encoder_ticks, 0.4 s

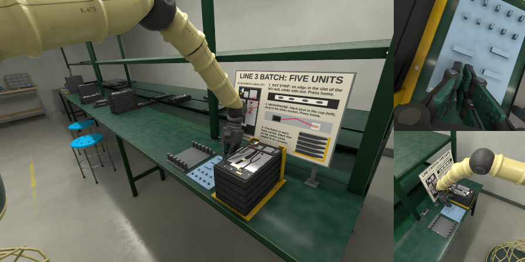R joints 105 -3 -12 70 18 -56 -8, 815 -274 32, -32 5 -95, 14 99 1, 3. Torso joints 725. Camera 192 -614 503, 71 57 -41, 59 -80 -9
3240,2012,1906,2845,2256,1416,1963,3,725

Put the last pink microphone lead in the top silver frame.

3252,2012,1905,2852,2253,1410,1962,1,725
